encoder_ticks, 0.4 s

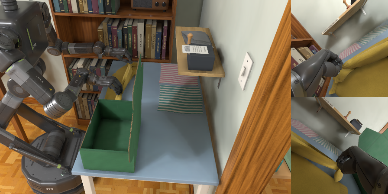R joints 43 16 -89 99 -33 -93 96, 467 -8 816, 60 -9 -79, 79 -12 61, 0, tips 15 50 120, 20 59 126, 4 57 126, -12 51 122, -28 53 109. L joints -5 27 -1 104 20 -21 8, 507 308 820, 61 -6 -79, -79 7 -61, 0, tips 16 -52 120, 23 -59 126, 4 -52 124, -12 -50 122, -28 -52 110. Torso joints 309. Base. Camera 605 -1078 1623, 1 78 -62, 100 0 1
2533,2225,1030,3176,1674,995,3136,0,15,50,120,20,59,126,4,57,126,-12,51,122,-28,53,109,1995,2361,2031,3237,2274,1806,2139,0,16,-52,120,23,-59,126,4,-52,124,-12,-50,122,-28,-52,110,309,0,0,2048

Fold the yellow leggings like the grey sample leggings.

2505,2215,998,3149,1605,983,3169,0,21,79,101,20,33,114,5,45,120,-12,51,122,-28,53,109,1955,2383,2017,3211,2293,1922,2131,0,21,-78,102,20,-33,114,5,-44,119,-12,-49,122,-27,-51,109,309,0,0,2048
